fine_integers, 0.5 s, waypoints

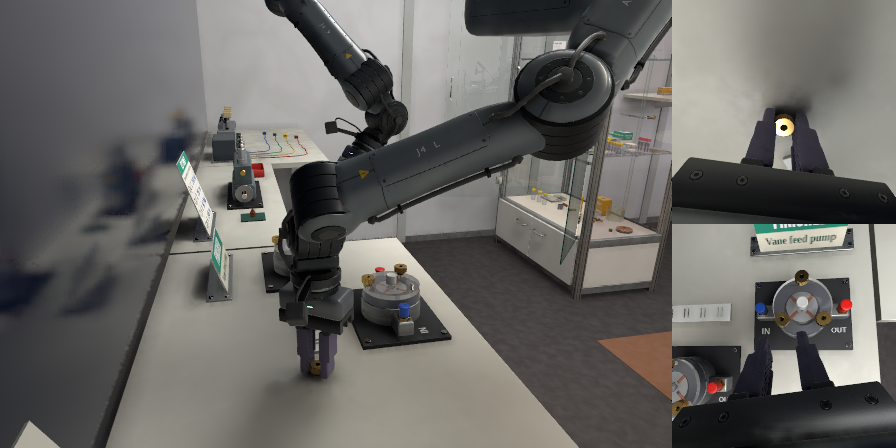R 320 -213 1001, 54 -6 -84, -11 -99 0, 29. L 501 106 867, 0 -1 -100, 65 -76 1, 22. Base. Camera 742 681 1299, -41 -85 -33, -90 43 -1
32009,-21281,100126,29777,-1583,8885,2942,50052,10550,86728,29434,10771,29,2150,0,0,0

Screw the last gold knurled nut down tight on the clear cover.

32004,-21280,100125,29777,-1583,8884,2942,47140,9585,90794,27227,15587,-49,0,4,-3,-2
